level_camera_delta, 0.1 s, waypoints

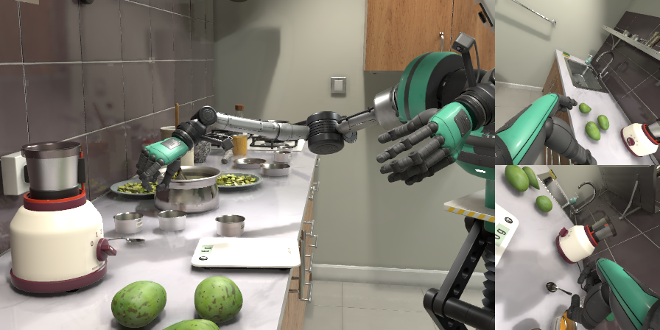R -223 304 1264, -41 91 -5, -44 -25 -86, 11, tips 17 28 106, 18 66 108, 6 43 74, -10 40 66, -22 39 60. L 217 141 872, -86 44 26, 21 -15 97, 96, tips 15 12 123, 21 -106 124, 4 -106 125, -13 -107 122, -28 -104 102. Camera 1318, 0 19 98, 100 0 0

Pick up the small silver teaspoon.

R463538488520484514500t500500500i500499499m500500499r500500500l501500500 L500500500500500500500
